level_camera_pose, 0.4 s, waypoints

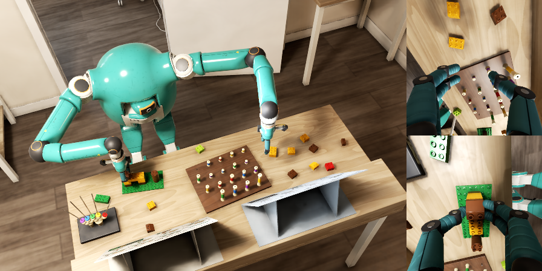R -441 1518 957, 0 100 2, -13 -2 99, 25, tips 0 -20 144, 12 23 146, -12 22 146. L 187 1453 1048, 0 100 0, -4 0 -100, 52, tips 0 35 146, 12 -34 147, -12 -34 146. Base. Camera 2362, -5 79 61, 100 6 0
R390879489500600502487498599025t500500500i500500500m500500500 L547863512500600500496500400052t500500500i500500500m500500500 B500500500

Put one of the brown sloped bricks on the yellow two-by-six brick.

R389883489500600502487498599010t500526488i500475491m500475490 Li500499500
